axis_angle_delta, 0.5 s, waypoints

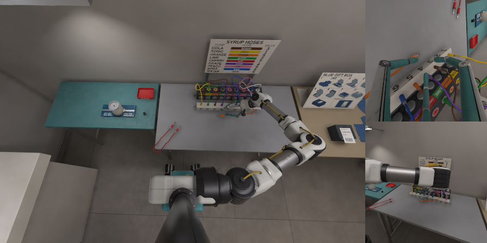R 553 -335 100, 15 60 -79, 77 43 48, 51, tips 0 -32 199, 27 16 199, -27 16 199. Base. Head 0 68. Camera 32 -12 1166, 37 1 -93, 0 -100 -1

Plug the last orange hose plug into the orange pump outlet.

position: -1.6 0.4 -3.8; rotation: 0.91 0.17 -0.37 4.6; gripper: 5.1; index: 0.0 0.0 0.0; middle: 0.0 0.0 0.0
base: 0.0 0.0 0.0
